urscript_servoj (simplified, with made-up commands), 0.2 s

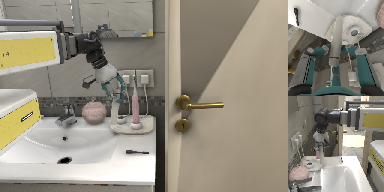R joints -69 19 19 -18 -74 -20, 314 484 161, 37 15 -92, -5 99 14, 16, tips 0 -19 146, 16 10 146, -8 6 142. Torso joints 766. Camera 475 -364 432, -6 95 -30, 100 6 -3
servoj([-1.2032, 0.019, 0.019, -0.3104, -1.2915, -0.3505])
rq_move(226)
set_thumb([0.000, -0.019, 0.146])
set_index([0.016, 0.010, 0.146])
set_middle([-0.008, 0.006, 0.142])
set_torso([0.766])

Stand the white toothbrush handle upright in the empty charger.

servoj([-1.2765, 0.042, 0.042, -0.4075, -1.3285, -0.2647])
rq_move(252)
set_thumb([0.001, -0.008, 0.141])
set_index([0.006, -0.003, 0.139])
set_middle([-0.004, 0.003, 0.139])
